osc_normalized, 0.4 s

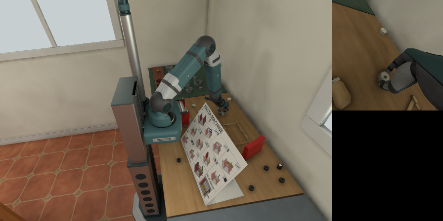R 480 272 16, 0 1 -100, 86 51 0, 10, tips 15 29 124, 15 65 125, 7 44 71. Base. Camera 89 -711 865, -1 78 -62, 100 -5 -8

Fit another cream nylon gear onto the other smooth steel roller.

[-0.001, -0.001, 0.104, 0.000, 0.000, 0.000, 1.00, 0.000, 0.000, 0.000, 0.002, -0.007, 0.003, 0.000, 0.001, -0.020, 0.000, 0.000, 0.000]
